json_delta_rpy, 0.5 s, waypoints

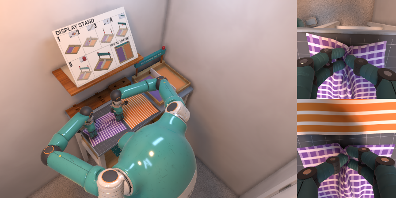R 408 -178 31, -1 -1 -100, -98 19 1, 0, tips 0 -7 143, 12 8 146, -12 7 146. L 447 22 28, -1 0 -100, 98 -19 -1, 0, tips 0 6 141, 12 -11 144, -12 -9 144. Base. Camera -191 408 1270, 34 -53 -77, -78 -62 8

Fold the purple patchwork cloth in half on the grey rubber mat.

{"right": {"position": {"x": 0.5, "y": 0.2, "z": 8.9}, "rotation": {"roll": 0.0, "pitch": -0.4, "yaw": 0.0}, "thumb": {"thumb_x": 0.0, "thumb_y": 17.2, "thumb_z": -9.5}, "index": {"index_x": 0.0, "index_y": -15.6, "index_z": -7.5}, "middle": {"middle_x": 0.0, "middle_y": -16.0, "middle_z": -8.0}}, "left": {"position": {"x": 0.0, "y": -0.2, "z": 12.6}, "rotation": {"roll": 0.2, "pitch": -0.3, "yaw": 0.0}, "thumb": {"thumb_x": 0.0, "thumb_y": -13.5, "thumb_z": -7.0}, "index": {"index_x": 0.0, "index_y": 14.0, "index_z": -4.6}, "middle": {"middle_x": 0.0, "middle_y": 13.2, "middle_z": -4.8}}, "base": {"forward": -0.1, "left": -0.1, "turn_left": 0.0}}
